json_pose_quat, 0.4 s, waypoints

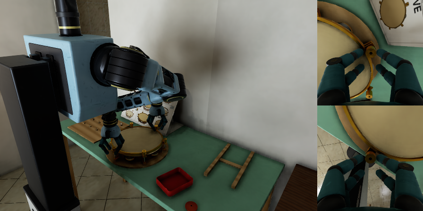R 203 66 80, 0 0 -100, 60 -80 0, 24, tips 18 -20 131, 19 20 131, -19 20 131, -19 -20 131. L 507 64 82, 0 0 -100, 88 -48 0, 25, tips 19 20 131, 19 -21 131, -19 -20 131, -19 20 131. Base. Camera -268 -658 651, 68 62 -38, 67 -74 0
{"right": {"position": [0.203, 0.066, 0.080], "rotation": [0.002, -0.949, -0.315, 0.000], "gripper": 0.024, "thumb": [0.018, -0.020, 0.131], "index": [0.019, 0.020, 0.131], "middle": [-0.019, 0.020, 0.131], "ring": [-0.019, -0.020, 0.131]}, "left": {"position": [0.507, 0.064, 0.082], "rotation": [0.002, 0.859, 0.512, -0.002], "gripper": 0.025, "thumb": [0.019, 0.020, 0.131], "index": [0.019, -0.021, 0.131], "middle": [-0.019, -0.020, 0.131], "ring": [-0.019, 0.020, 0.131]}, "base": [0.000, 0.000, 0.000]}

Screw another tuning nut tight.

{"right": {"position": [0.221, 0.059, 0.081], "rotation": [0.002, -0.650, -0.760, 0.001], "gripper": 0.025}, "left": {"position": [0.527, 0.065, 0.082], "rotation": [0.002, 0.448, 0.894, -0.002], "thumb": [0.019, 0.021, 0.132], "index": [0.019, -0.021, 0.132]}}
